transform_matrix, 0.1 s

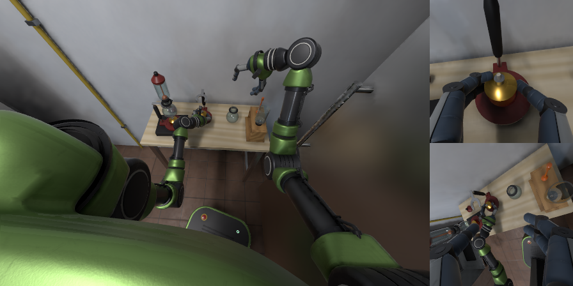R 627 93 372, 26 38 -89, -2 -92 -40, 76, tips 0 -47 146, 12 46 147, -12 46 147. L 681 333 54, 85 22 -47, 16 -97 -17, 41, tips 0 31 145, 12 -22 146, -12 -32 147. Camera 99 26 751, 49 19 -85, 36 -93 0
right matrix: 0.966 -0.022 0.259 0.627 -0.123 -0.918 0.378 0.093 0.229 -0.396 -0.889 0.372; gripper: 0.076; thumb: 0.000 -0.047 0.146; index: 0.012 0.046 0.147; middle: -0.012 0.046 0.147
left matrix: 0.494 0.164 0.854 0.681 -0.065 -0.972 0.224 0.333 0.867 -0.167 -0.470 0.054; gripper: 0.041; thumb: 0.000 0.031 0.145; index: 0.012 -0.022 0.146; middle: -0.012 -0.032 0.147

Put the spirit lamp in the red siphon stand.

right matrix: 0.966 -0.022 0.259 0.627 -0.122 -0.918 0.378 0.093 0.229 -0.397 -0.889 0.372; thumb: 0.000 -0.048 0.146
left matrix: 0.494 0.163 0.854 0.690 -0.065 -0.973 0.223 0.334 0.867 -0.166 -0.470 0.046; gripper: 0.026; thumb: 0.000 0.019 0.142; index: 0.012 -0.013 0.143; middle: -0.012 -0.020 0.145
